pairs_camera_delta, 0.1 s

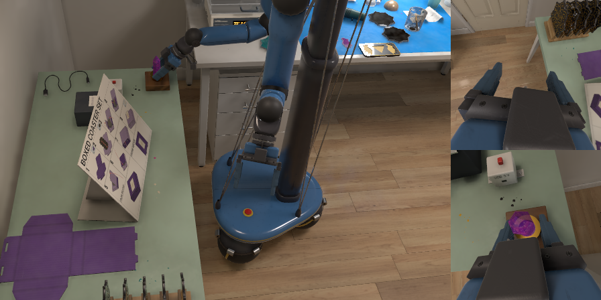R -286 -322 1995, -73 54 42, -15 -72 68, 54. L 82 106 1364, -18 98 7, -98 -19 10, 94. Base. Camera 1288, 6 -69 -72

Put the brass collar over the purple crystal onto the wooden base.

R: position x=+0 y=+3 z=+4 rotation rx=-1.4 ry=+10.7 rz=+9.8 grip=-10 | L: position x=-1 y=-1 z=+0 rotation rx=+0.0 ry=+0.0 rz=+0.0 | base forward=+0 left=+0 turn_left=+0.0
